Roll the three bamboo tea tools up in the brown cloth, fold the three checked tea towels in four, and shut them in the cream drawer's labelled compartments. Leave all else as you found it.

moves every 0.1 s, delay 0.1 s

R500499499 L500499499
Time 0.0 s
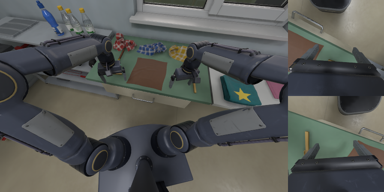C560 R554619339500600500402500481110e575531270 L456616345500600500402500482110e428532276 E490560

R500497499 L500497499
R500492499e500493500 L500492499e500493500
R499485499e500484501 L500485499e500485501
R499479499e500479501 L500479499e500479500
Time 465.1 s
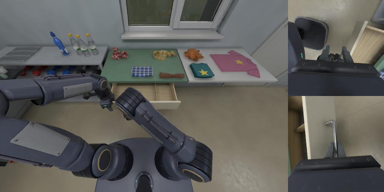C554 R500694352543573553501558419012e487577299 L446638328500600500482500598040e422533270 E500554

R501500487
R501500489499501501500
R501500491
R501500494
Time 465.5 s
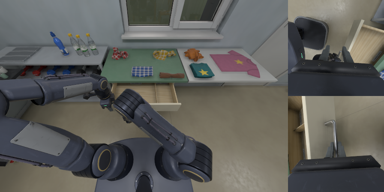C554 R500694347543574552501557418012e486576297 L446638328500600500482500598040e422533270 E500554

R501500496499501501500
hold
hold
R501500496
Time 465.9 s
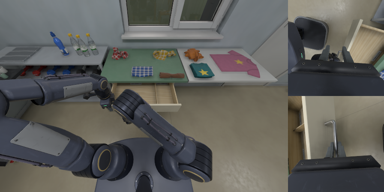C554 R500694346543574552501557418012e486575297 L446638328500600500482500598040e422533270 E500554

R501500493499501501500
R501500490
R501500488498501501500
R501500487
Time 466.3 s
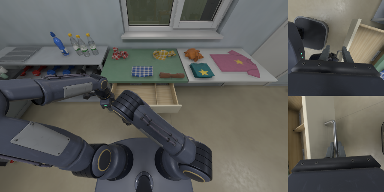C554 R500694343543574551501556417012e486575295 L446638328500600500482500598040e422533270 E500554

R501500488
R501500490
R501500493
R501500496
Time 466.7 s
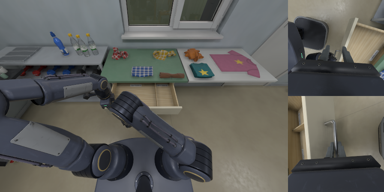C554 R500694339543575551501555417012e485574293 L446638328500600500482500598040e422533270 E500554

hold
R501500498499501501500
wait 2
R501500496
R501500493
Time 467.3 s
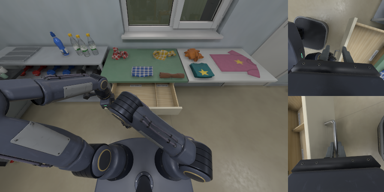C554 R500694338543575550501555417012e485574293 L446638328500600500482500598040e422533270 E500554

R501500490498500501500
R501500489
R501500489
R501500490499501501500
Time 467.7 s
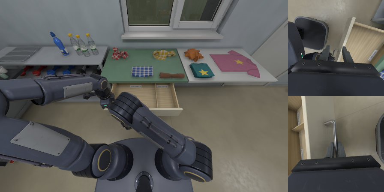C554 R500694335543576550501554416012e484573291 L446638328500600500482500598040e422533270 E500554

R501500492
R500500495
R500500497499501501500
hold
